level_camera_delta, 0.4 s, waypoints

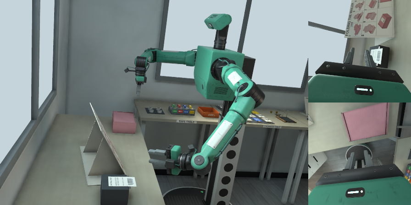R -52 470 1935, 0 100 1, -13 -1 99, 28. L 54 540 1140, -91 14 40, 16 99 3, 33. Base. Camera 737, 3 26 97, 99 -12 0

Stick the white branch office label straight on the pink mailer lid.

R499500502500500500500 L499499502500500500500 B497550491
